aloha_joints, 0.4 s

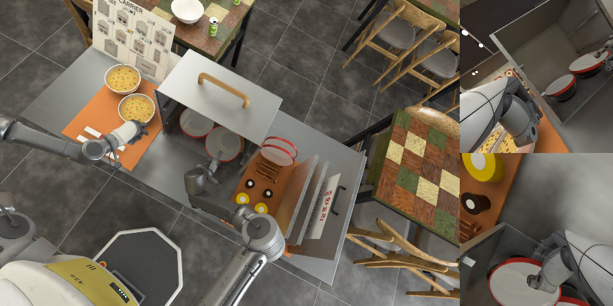R joints 88 24 -118 100 27 -58 -55, 698 22 72, 98 12 -18, -18 -1 -98, 29, tips 15 28 134, 26 73 135, 7 73 135, -11 44 71. L joints 34 83 -77 129 -28 -53 112, 557 318 125, 50 -4 -87, -86 6 -50, 0, tips 22 -48 87, 19 -51 134, 7 -47 80, -11 -44 71. Torso joints 750. Base. Camera 356 -91 1077, 36 8 -93, 60 -78 17
[0.593, 1.456, -1.348, 2.252, -0.490, -0.919, 1.962, 0.00, 0.022, -0.048, 0.087, 0.019, -0.051, 0.134, 0.007, -0.047, 0.080, -0.011, -0.044, 0.071, 1.538, 0.426, -2.067, 1.750, 0.471, -1.015, -0.964, 0.28, 0.015, 0.028, 0.134, 0.026, 0.073, 0.135, 0.007, 0.073, 0.135, -0.011, 0.044, 0.071, 0.750, 0.000, 0.000, 0.000]

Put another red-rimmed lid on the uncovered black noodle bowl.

[0.593, 1.456, -1.348, 2.253, -0.490, -0.919, 1.963, 0.00, 0.022, -0.048, 0.087, 0.019, -0.052, 0.134, 0.007, -0.047, 0.080, -0.010, -0.043, 0.072, 1.567, 0.455, -2.063, 1.896, 0.522, -1.080, -0.950, 0.27, 0.015, 0.029, 0.134, 0.026, 0.073, 0.136, 0.007, 0.073, 0.135, -0.011, 0.044, 0.071, 0.750, 0.000, 0.000, 0.000]
